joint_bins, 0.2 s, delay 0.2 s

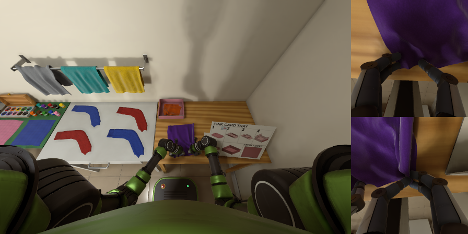R joints -3 -14 98 37 -85 87, 356 -149 25, 0 -5 -100, 3 -100 5, 0, tips 0 -5 141, 12 7 145, -12 6 144. L joints -31 -9 91 38 -65 108, 348 -11 17, 1 0 -100, -4 -100 0, 36, tips 0 27 145, 12 -26 147, -12 -26 147. Torso joints 738. Base. Head 0 57. Camera 101 0 950, 54 0 -84, 0 -100 0

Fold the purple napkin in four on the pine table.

128 128 128 128 128 128 0 128 128 128 128 128 128 128 128 128 128 128 128 128 128 128 22 128 117 124 128 136 125 128 137 125 128 128 128 128 128 128
